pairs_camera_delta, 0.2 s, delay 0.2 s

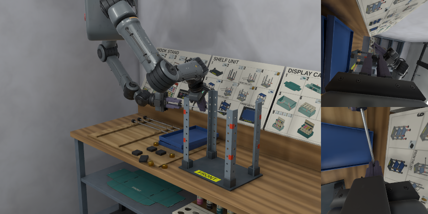R 200 4 2013, 29 71 64, 48 -69 55, 5. L 87 -15 2089, 83 15 -53, -1 -96 -28, 18. Base. Camera 754, -1 -96 -28

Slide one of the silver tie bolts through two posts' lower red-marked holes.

R: position x=+0 y=+0 z=+0 grip=+25 | L: position x=+0 y=+0 z=+0 rotation rx=+0.0 ry=+0.0 rz=-0.1 grip=-18 | base forward=+0 left=+0 turn_left=+0.0
